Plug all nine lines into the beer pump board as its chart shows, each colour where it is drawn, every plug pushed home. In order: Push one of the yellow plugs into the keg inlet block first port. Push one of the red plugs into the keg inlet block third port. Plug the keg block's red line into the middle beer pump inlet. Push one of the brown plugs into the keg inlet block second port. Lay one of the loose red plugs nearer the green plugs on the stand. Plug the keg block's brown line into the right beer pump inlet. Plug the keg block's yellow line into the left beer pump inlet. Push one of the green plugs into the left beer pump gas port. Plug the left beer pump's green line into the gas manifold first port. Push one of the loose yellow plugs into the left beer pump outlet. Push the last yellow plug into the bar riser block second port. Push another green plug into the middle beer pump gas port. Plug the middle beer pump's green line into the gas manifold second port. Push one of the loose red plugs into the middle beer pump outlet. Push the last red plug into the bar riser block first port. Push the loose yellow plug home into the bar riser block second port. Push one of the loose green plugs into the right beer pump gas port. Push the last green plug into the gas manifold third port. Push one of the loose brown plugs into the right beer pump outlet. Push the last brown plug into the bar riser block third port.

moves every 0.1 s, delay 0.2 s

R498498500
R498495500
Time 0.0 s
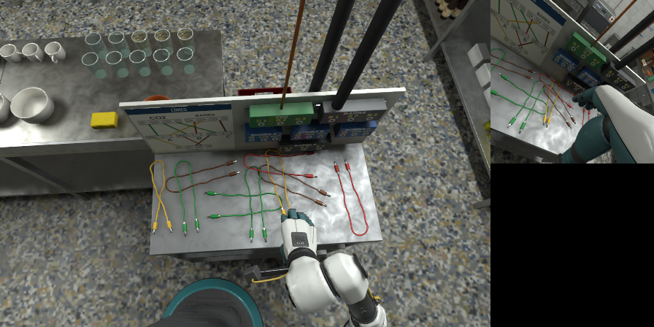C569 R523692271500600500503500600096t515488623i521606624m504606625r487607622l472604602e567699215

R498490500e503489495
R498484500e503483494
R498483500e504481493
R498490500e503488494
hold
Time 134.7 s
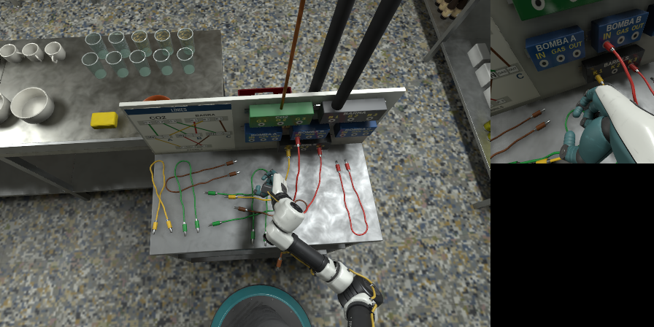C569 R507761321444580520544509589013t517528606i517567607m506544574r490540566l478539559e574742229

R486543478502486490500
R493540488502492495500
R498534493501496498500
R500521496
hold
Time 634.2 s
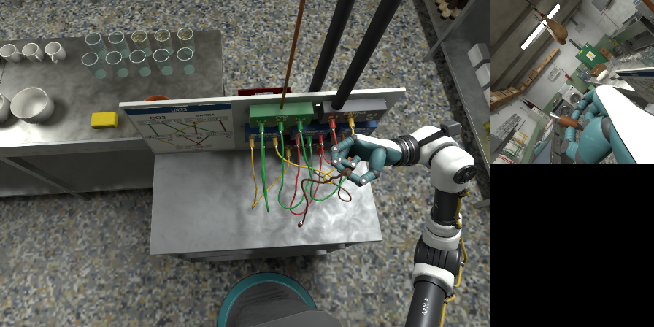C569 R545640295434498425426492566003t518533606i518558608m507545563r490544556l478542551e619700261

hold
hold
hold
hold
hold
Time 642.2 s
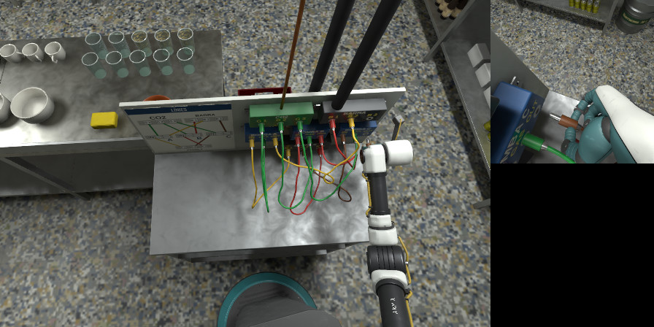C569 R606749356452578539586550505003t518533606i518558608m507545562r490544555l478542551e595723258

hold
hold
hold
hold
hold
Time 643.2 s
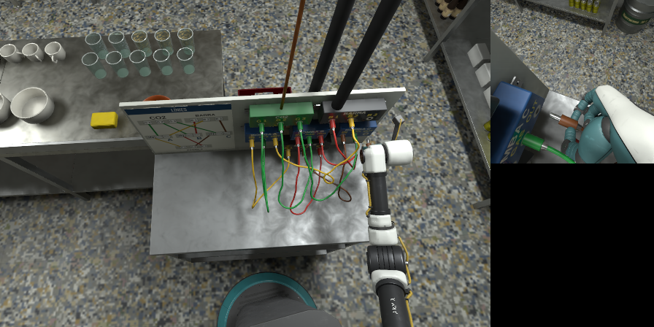C569 R606749356452578539586550505003t518533606i518558608m507545562r490544555l478542551e595723258

hold
hold
hold
hold
hold
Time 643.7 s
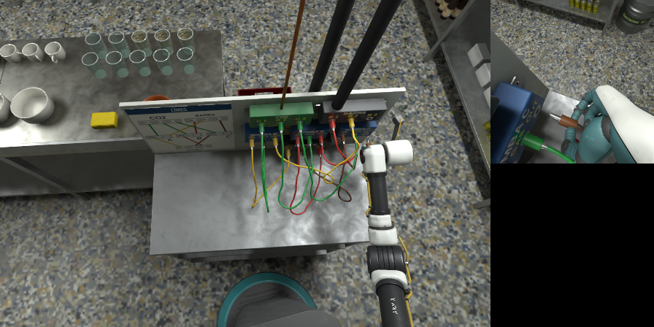C569 R606749356452578539586550505003t518533606i518558608m507545562r490544555l478542551e595723258

hold
hold
hold
R497498508499500500500
R496499515499501500500
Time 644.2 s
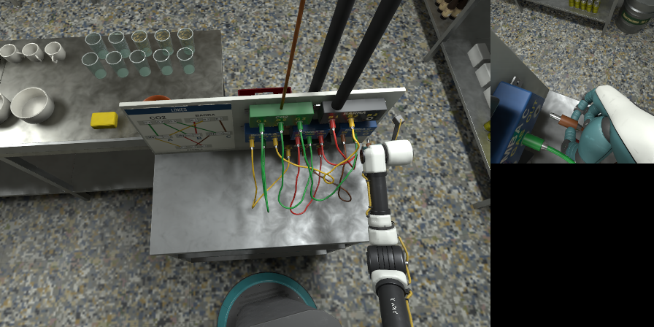C569 R606749356452578539586550505003t518533606i518558608m507545562r490544555l478542551e595723258

R495498513t501511495i502488493m500500501r500500501
R497499505t502514493i503486491
R499497501t502513493
R500497500t501510495i502489494r500500499
R500497502
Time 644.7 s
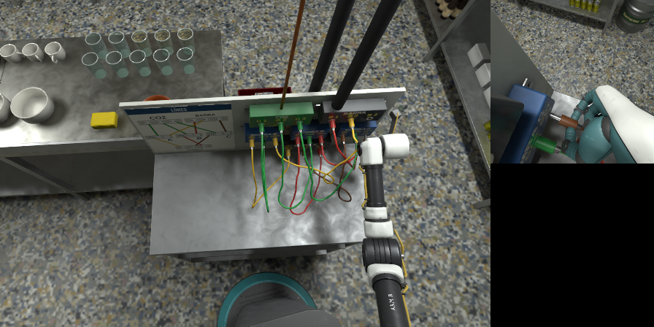C569 R605749361452579539586550504003t518533606i519558608m507545562r490543556l478542551e591719263

R499498504
hold
hold
R499497499t502511495i503488493r499500500
Rt502514493i503486491
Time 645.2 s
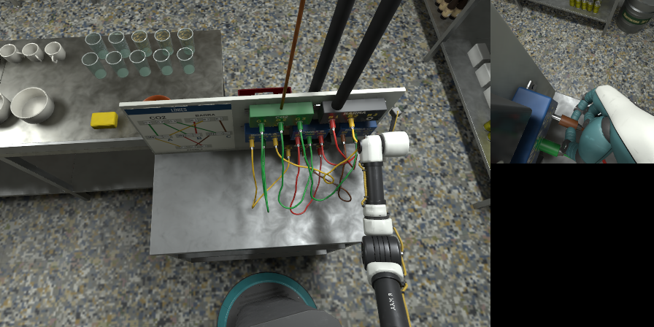C569 R605749363452579539586550504003t518533606i518558608m507545563r490543555l478542551e590717264

Rt502516492i502484489
R498496500500500500500t502518490i500482487
Rt503520488i503481486
Rt503519489i504482488
R499497499t503521488i504481487
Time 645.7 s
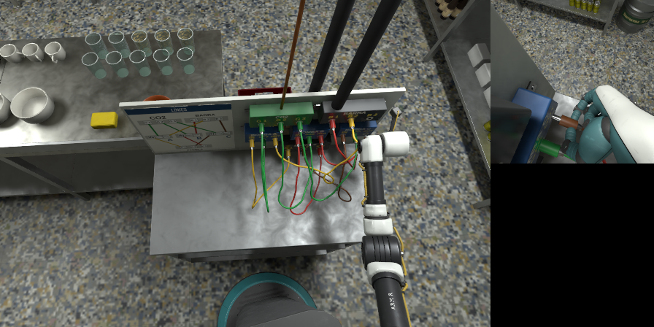C569 R605749363452579539586550503003t518534606i518558607m507545563r489543556l478542551e590717264

R500496501501501500500t504522487i505479486
R500495502502502500500
R499495504503502500500
R498496505503502500500
R498496508501502500500
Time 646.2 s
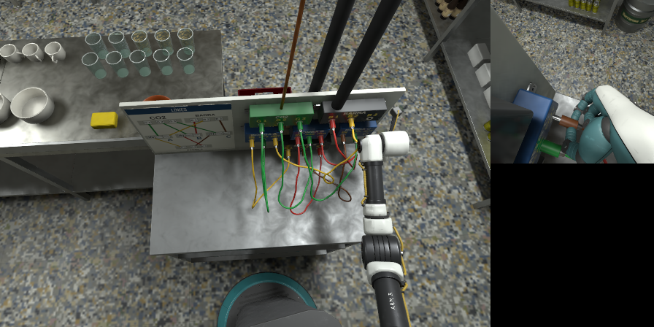C569 R605749363453578541586550503003t518534606i518558607m507545563r489543556l478542551e590717265

R497495510499503499500
R497495510498503499500
R496494512499503500500
R496494515500503500500
R495495516500502500500t505521487
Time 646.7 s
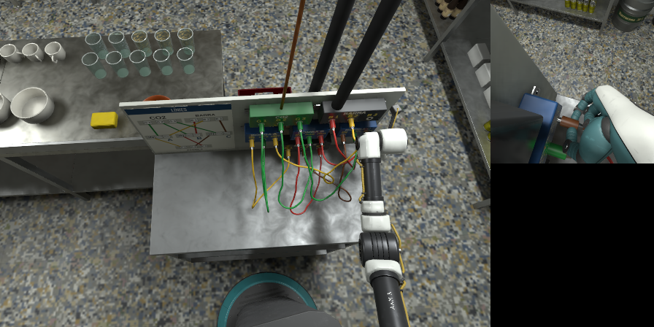C569 R605748365455579542587550498002t516534606i518558607m507545563r489543556l478542551e587713268

R496496513
R496496510
R497497504502498500500
R498497499503497500500
R498497498502497500500
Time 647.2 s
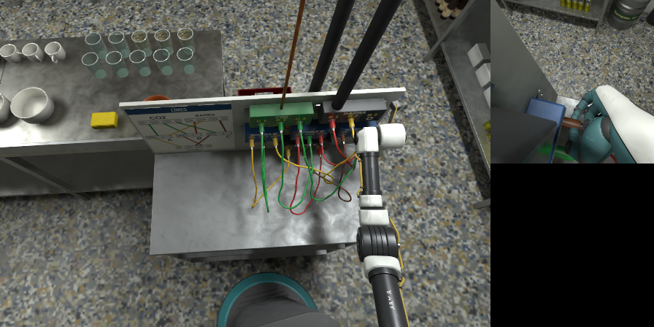C569 R605748367456579542586550495002t514535605i518558607m507545563r489543556l478542551e586711270

R497497498501498500500
R497497499
hold
hold
hold
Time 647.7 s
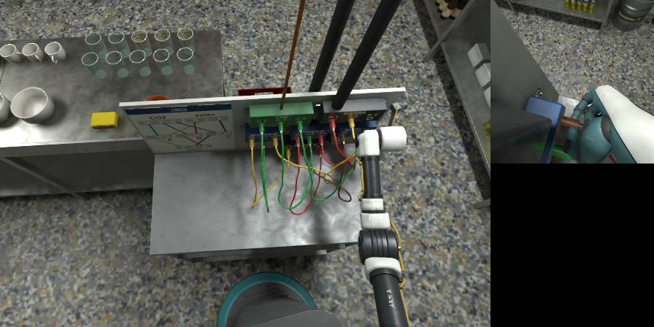C569 R605748367455578543587550499002t516535605i518558607m507545563r489543556l478542551e587714268

hold
hold
hold
hold
hold
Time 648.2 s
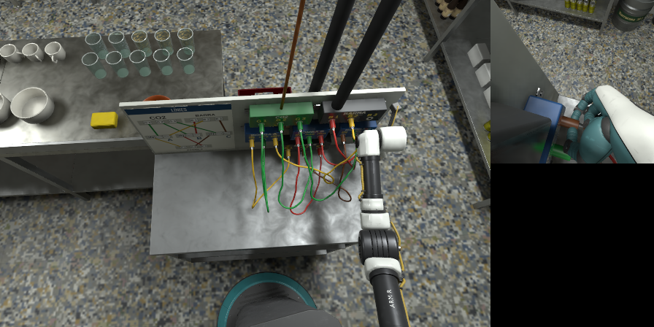C569 R605748367455578543587550499002t516535606i518558607m507545563r489543556l478542551e587714268

Rt504521487
hold
hold
hold
hold
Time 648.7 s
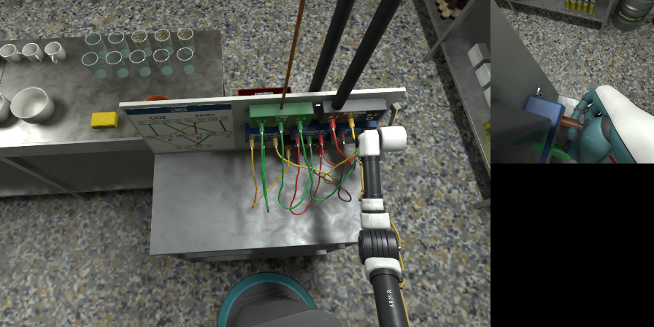C569 R605748367455578543586550499002t515535606i518558607m507545563r489543556l478542551e587714268

hold
hold
hold
hold
hold
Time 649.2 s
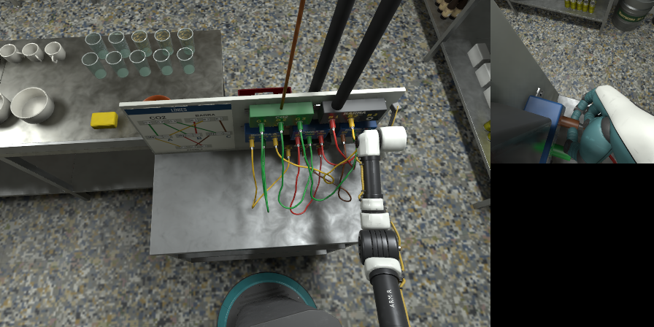C569 R605748367455578543586550499002t515535606i518558607m507545563r489543556l478542551e587714268

hold
hold
hold
hold
hold
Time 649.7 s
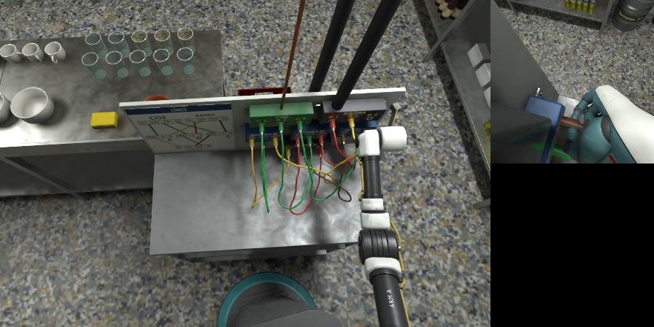C569 R605748367455578543586550499002t515535606i518558607m507545563r489543556l478542551e587714268

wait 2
Rt502514492i503485491
Rt501504498i501496498
Rt500498500i500501500
Rt500496500i499502500
Rt500493500i499506499m500500501r500499501l500500501
Rt501493501i499506499m500499505r500498504l500499504
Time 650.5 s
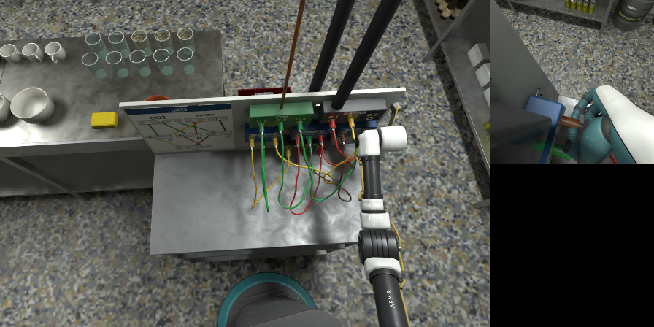C569 R605748367455578543586550499005t515533606i518561608m507545563r489543556l478542551e587714268

Rt501497501i499506500m500498507r500499503l500499503
Rt502500500i500502500m500498508r500499506l501498505
R502495496m500500506l501500503
R509485490i500499500r500500504l500501503
R518474481501502500500m500501502r500500502l500500502
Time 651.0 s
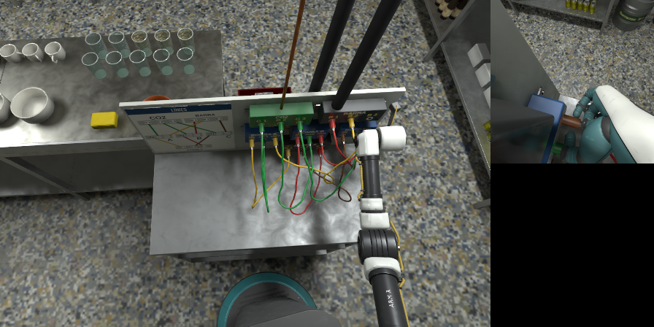C569 R604748367455578543586550499013t517527606i517568607m507543571r490541561l478540556e588714268

R526465469501503501500r500500502
R528463458501502502500
R523468446500496501500l501500501
R513478442499488499500r500499501
R501491451496477498500l501499501
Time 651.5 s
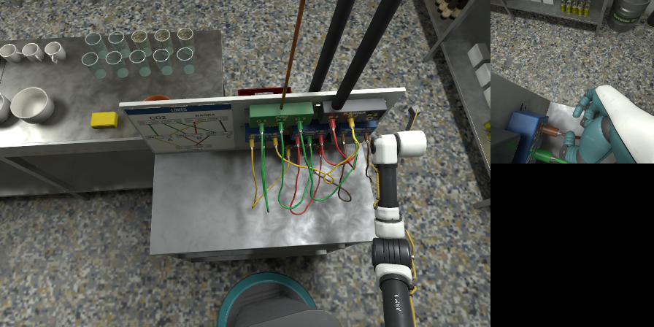C569 R615735354455577545586551497013t517528606i517567608m507544574r490541565l478540559e606718257

R494500466493469498500
R493506481493464498500
R496507489495464498500
R499507493496464499500
R501506493498464499500
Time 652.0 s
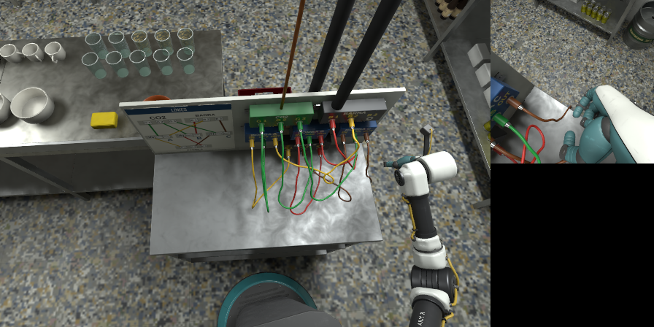C569 R615733335444581518581549531013t517528606i517567608m507544574r490540566l479539560e624715244

R501505493500464499500
R502504493501465499500
R502503492501465499500
R502503491502464498500
R501504488503465498500
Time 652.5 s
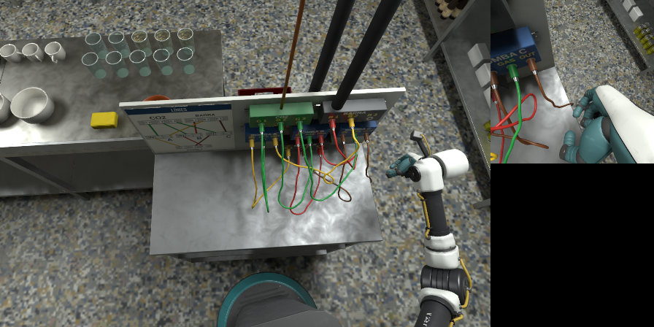C569 R616737331446582482551549571013t517528606i517567608m507544574r490540566l479539560e627711245

R501505486503465498500
R501506483502465498500
R501507482502464498500
R501509481501464498500
R502511480501464498500
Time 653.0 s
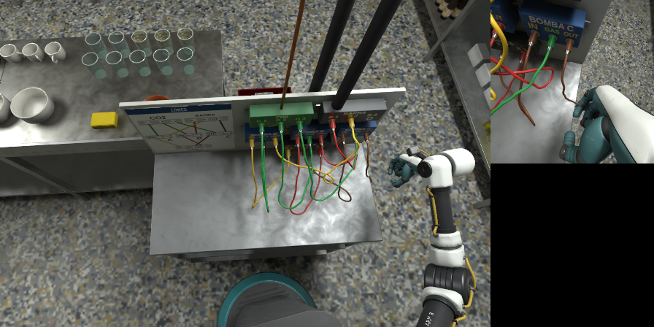C569 R618740324467585459504545589013t517528606i517567608m507544574r490540566l479539560e628710244

R502513480501464499500
R503514480502465500500
R503516480502466501500
R504515482502469501500
R504514484501472502500
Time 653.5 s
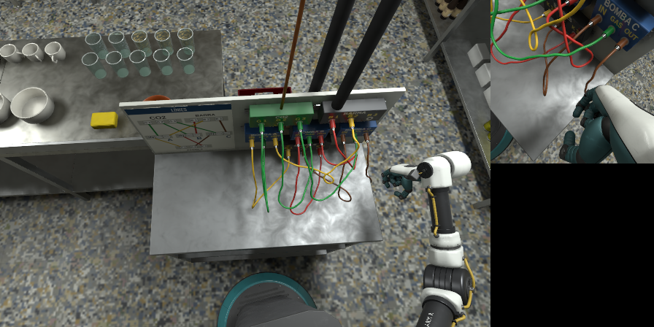C569 R620747315497586450453543577013t517528606i517567608m507544574r490540566l479539560e628711243

R503512486501475502500
R502511489502479503500
R501508491502484502500
R501504494501491501500
hold
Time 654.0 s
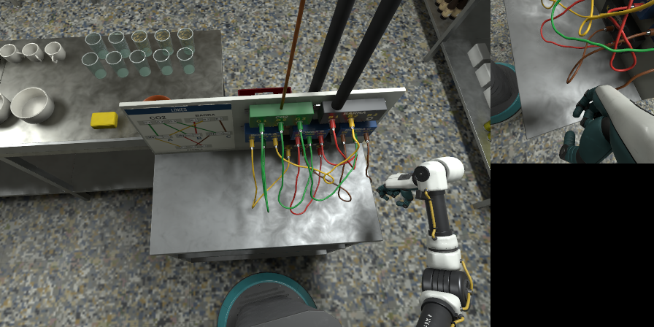C569 R623754309515588455423539551013t517528606i517567608m507544574r490540566l479539560e628713242

hold
R499498500500500500500
hold
hold
hold
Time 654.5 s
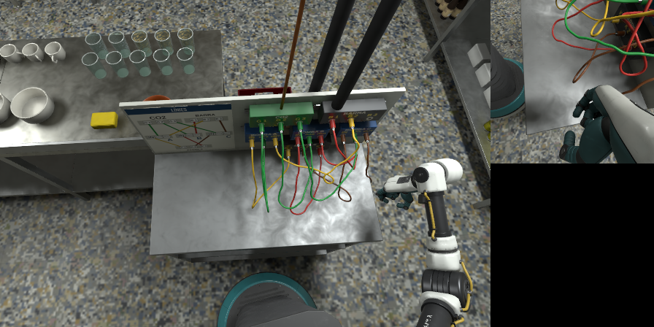C569 R624755308516588456420538547013t517528606i517567608m507544574r490540566l479539560e627713242

B500499500
B499497501
B497493503
B496490505
B495487506
B494484507
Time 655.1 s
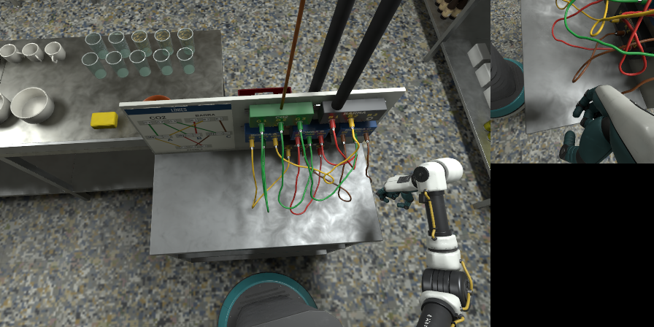C569 R625755308517588456420538547013t517528606i517567608m507544574r490540566l479539560e630713242

B493481508
B492478509
B490475510
B489472511
B489470513
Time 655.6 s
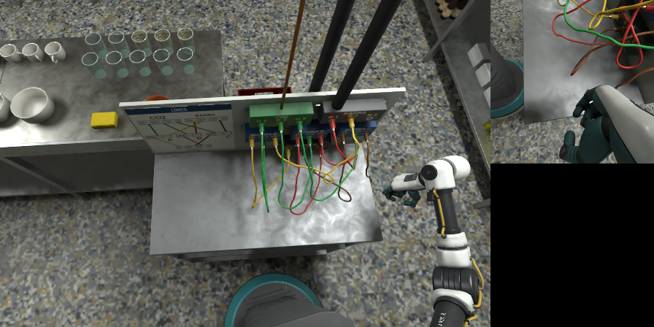C569 R633755310518588457419538544013t517528606i517567608m507544574r490540566l479539560e639713244

R499498498 B488468514
B487466514
B487463515
B486462516
B485460517
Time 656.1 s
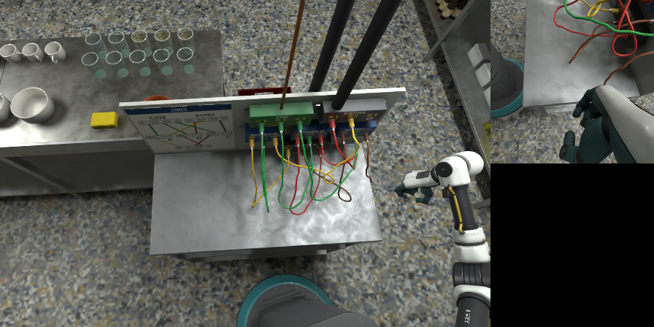C569 R643755313520588458417538540013t517528606i517567608m507544574r490540566l479539560e655713248

B485460517
B485459517
B485458518
B484457518
B484456518
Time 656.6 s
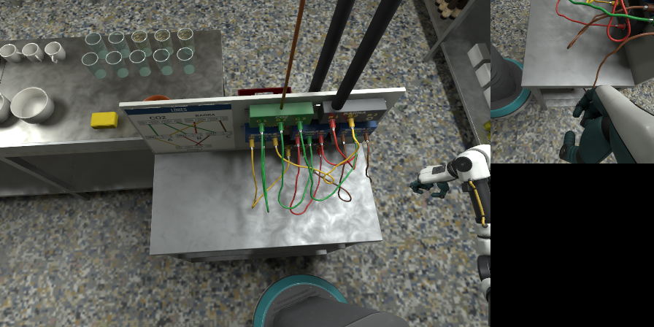C569 R658755318523588459415538535013t517528606i517567608m507544574r490540566l479539560e673713253

B484457518
B485458518
B485458518
B485458517
B485459517
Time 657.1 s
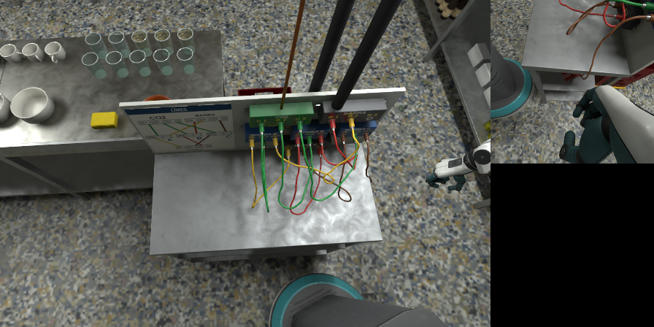C569 R673755324525588461412538529013t517528606i517567608m507544574r490540566l479539560e693713261

B485461517
B486463516
B487464515
B488466514
B488468513
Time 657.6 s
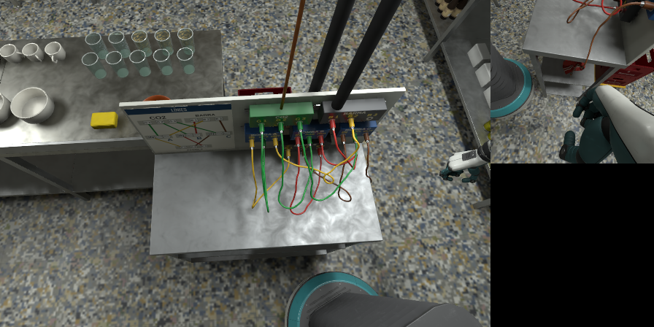C569 R687755330528588462411538524013t517528606i517567608m507544574r490540566l479539560e710714268

B489470512
B490473512
B490475511
B491478509
B493481508
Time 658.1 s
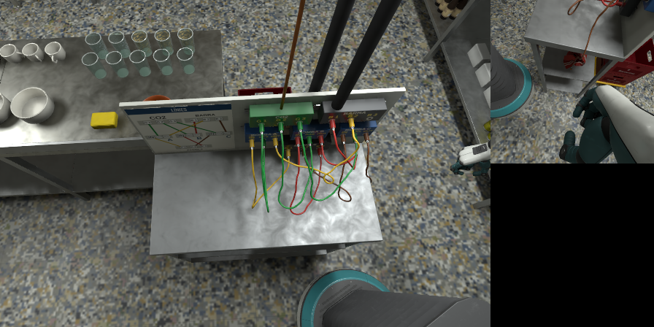C569 R697755336529588464410538520013t517528606i517567608m507544574r490540566l479539560e722714275

B494485507
B495487505
B497490504
B498494503
B499497501
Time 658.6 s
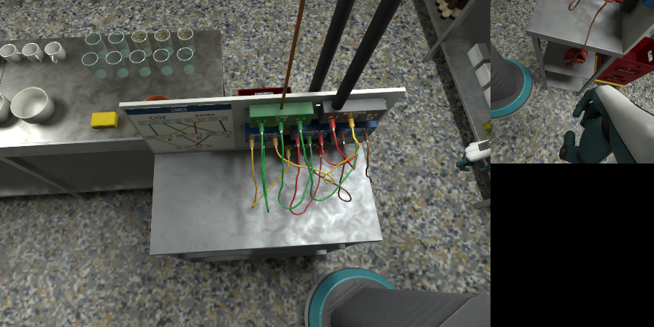C569 R702755339530588464409538517013t517528606i517567608m507544574r490540566l479539560e729714278

hold
hold
hold
hold
hold
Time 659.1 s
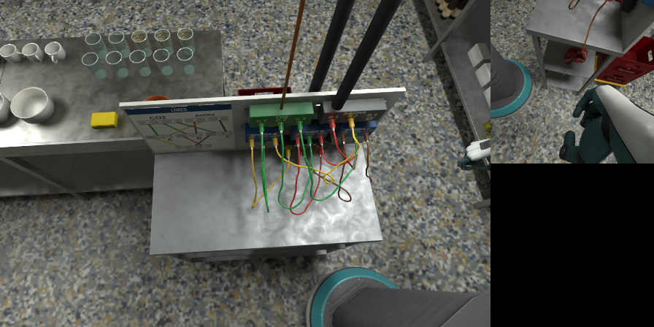C569 R703755340531588464409538517013t517528606i517567608m507544574r490540566l479539560e729714279

R500501499
R499506498e500507501
R499513498e500514501
R499520498e500521501
R500525499e499524501
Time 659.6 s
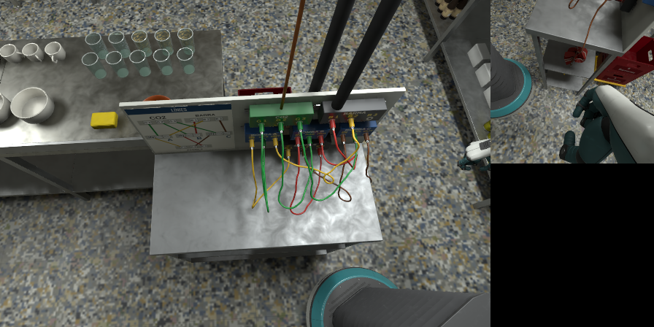C569 R703757340531588464409538517013t517528606i517567608m507544574r490540566l479539560e729716279

R500525499e500524501
R500523499e501523501
R499520499e502522502
R499520499e502522502
R499521498e502522502
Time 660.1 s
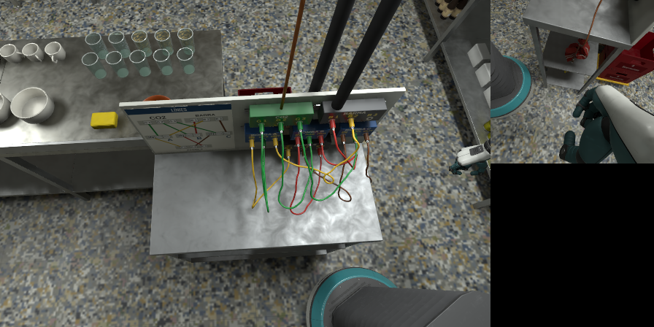C569 R703770340531588464409538517013t517528606i517567608m507544574r490540566l479539560e729728279

R500521499e502521501
R500519499e503520502
R500519499e503521502
R500520498e503521502
R499521498e503521501
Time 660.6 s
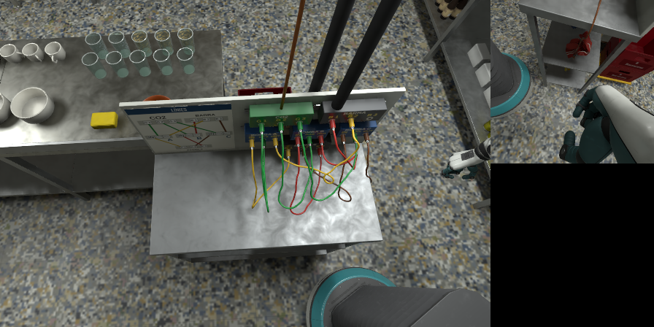C569 R703781340531588464409538517013t517528606i517567608m507544574r490540566l479539560e731738279

R500519499e503519502
R500518499e504518502
R500514499e506516502
R499508498e506511502
Re504505502
